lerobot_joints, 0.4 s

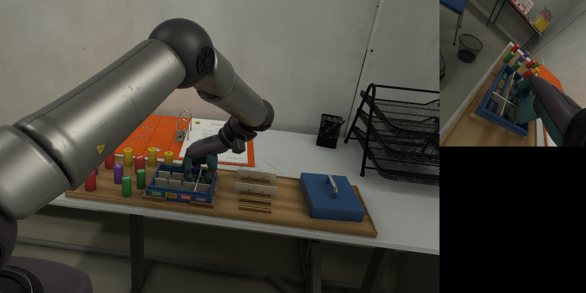R joints 36 69 2 51 -143 -80 50, 591 -236 46, 6 7 -100, 18 98 8, 10, tips 15 33 124, 24 57 125, 6 58 125, -10 43 56, -22 41 51. Torso joints 626. Base. Camera -205 -222 538, 90 -7 -44, -4 -100 8
{"j1.pos": 36.1, "j2.pos": 69.4, "j3.pos": 1.6, "j4.pos": 51.3, "j5.pos": -142.5, "j6.pos": -80.0, "j7.pos": 50.5, "grip.pos": 10, "thumb_x.pos": 15.1, "thumb_y.pos": 33.1, "thumb_z.pos": 124.0, "index_x.pos": 24.2, "index_y.pos": 57.2, "index_z.pos": 125.4, "middle_x.pos": 5.8, "middle_y.pos": 58.2, "middle_z.pos": 125.4, "ring_x.pos": -10.4, "ring_y.pos": 43.3, "ring_z.pos": 55.7, "little_x.pos": -21.8, "little_y.pos": 41.4, "little_z.pos": 50.9, "t1.pos": 625.6, "forward.pos": 0.0, "left.pos": 0.0, "turn_left.pos": 0.0}

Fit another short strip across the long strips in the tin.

{"j1.pos": 37.1, "j2.pos": 64.7, "j3.pos": 1.9, "j4.pos": 55.1, "j5.pos": -141.1, "j6.pos": -78.2, "j7.pos": 54.4, "grip.pos": 11, "thumb_x.pos": 15.2, "thumb_y.pos": 34.1, "thumb_z.pos": 124.0, "index_x.pos": 24.2, "index_y.pos": 59.8, "index_z.pos": 125.4, "middle_x.pos": 5.8, "middle_y.pos": 60.3, "middle_z.pos": 125.5, "ring_x.pos": -10.5, "ring_y.pos": 43.0, "ring_z.pos": 56.6, "little_x.pos": -21.1, "little_y.pos": 40.4, "little_z.pos": 52.4, "t1.pos": 625.0, "forward.pos": -0.1, "left.pos": 0.0, "turn_left.pos": 0.0}
